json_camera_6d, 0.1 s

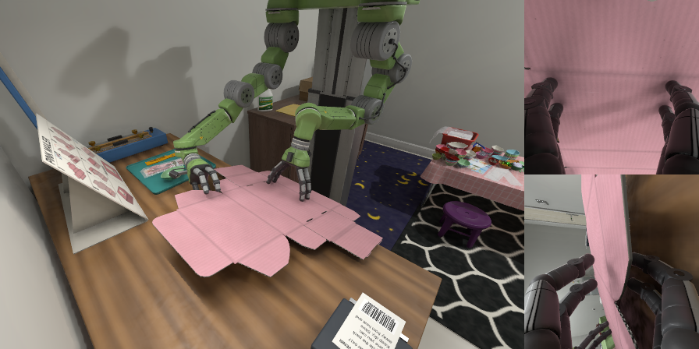R -159 65 732, 49 66 -58, -25 74 63, 40, tips 18 -28 147, 18 28 147, -18 28 146, -18 -28 147. L 91 49 846, -23 93 30, 72 37 -58, 126, tips 18 74 146, 18 -74 146, -18 -74 147, -18 74 147. Base. Camera 1287, -1 -84 -54
{"right": {"position": [-0.159, 0.065, 0.732], "rotation": [-0.836, 0.161, -0.525, -0.252, 0.738, 0.627], "gripper": 0.040, "thumb": [0.018, -0.028, 0.147], "index": [0.018, 0.028, 0.147], "middle": [-0.018, 0.028, 0.146], "ring": [-0.018, -0.028, 0.147]}, "left": {"position": [0.091, 0.049, 0.846], "rotation": [0.649, -0.082, 0.756, 0.725, 0.368, -0.583], "gripper": 0.126, "thumb": [0.018, 0.074, 0.146], "index": [0.018, -0.074, 0.146], "middle": [-0.018, -0.074, 0.147], "ring": [-0.018, 0.074, 0.147]}, "base": [0.000, 0.000, 0.000]}

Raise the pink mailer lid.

{"right": {"position": [-0.149, 0.073, 0.726], "rotation": [-0.839, 0.172, -0.516, -0.243, 0.731, 0.638], "gripper": 0.040, "thumb": [0.018, -0.029, 0.147], "index": [0.018, 0.028, 0.147], "middle": [-0.018, 0.028, 0.146], "ring": [-0.018, -0.028, 0.147]}, "left": {"position": [0.091, 0.050, 0.847], "rotation": [0.651, -0.083, 0.755, 0.723, 0.369, -0.583], "gripper": 0.126, "thumb": [0.018, 0.074, 0.147], "index": [0.018, -0.074, 0.147], "middle": [-0.018, -0.074, 0.147], "ring": [-0.018, 0.074, 0.147]}, "base": [0.000, 0.000, 0.000]}
